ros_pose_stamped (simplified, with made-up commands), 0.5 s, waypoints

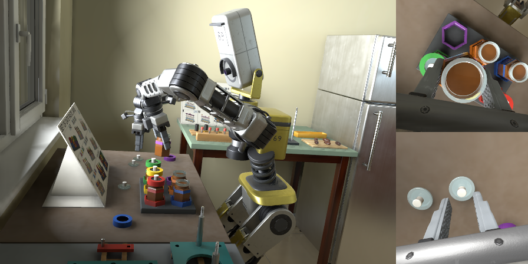R 400 -346 64, 0 0 -100, -28 -96 0, 33. L 323 19 189, -35 -12 -93, -34 94 0, 52. Base. Camera 438 1290 544, -18 -96 -23, -98 16 10
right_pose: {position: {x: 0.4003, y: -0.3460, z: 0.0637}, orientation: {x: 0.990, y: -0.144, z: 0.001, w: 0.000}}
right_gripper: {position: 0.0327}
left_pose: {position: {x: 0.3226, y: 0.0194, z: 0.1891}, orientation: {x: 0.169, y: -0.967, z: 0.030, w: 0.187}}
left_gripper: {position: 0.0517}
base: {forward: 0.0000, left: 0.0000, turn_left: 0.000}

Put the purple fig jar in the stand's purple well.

right_pose: {position: {x: 0.4003, y: -0.3461, z: 0.0638}, orientation: {x: 0.990, y: -0.144, z: 0.001, w: 0.000}}
left_pose: {position: {x: 0.2660, y: -0.0237, z: 0.1251}, orientation: {x: 0.241, y: -0.952, z: 0.044, w: 0.183}}
left_gripper: {position: 0.0397}
base: {forward: -0.0002, left: 0.0000, turn_left: 0.000}
